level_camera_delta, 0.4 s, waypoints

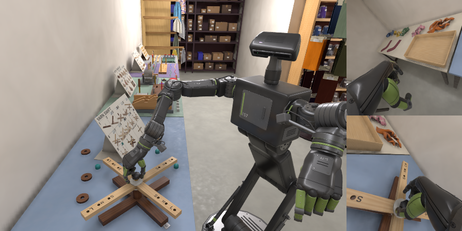R -153 629 733, 0 100 0, -84 0 -54, 29, tips 16 15 125, 15 74 125, 6 43 74, -10 40 66, -21 39 59. L 293 398 372, 0 100 0, 57 0 82, 38, tips 15 -11 114, 15 -83 115, 6 -43 74, -10 -40 66, -21 -39 59. Base. Camera 772, 1 42 91, 100 -1 0

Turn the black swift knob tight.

R518500526500497500495t500504499i500500500m500500500r500500500l500500500 L499500500500500500501t500500500i500500500m500500499r500501500l500500500 B500500500
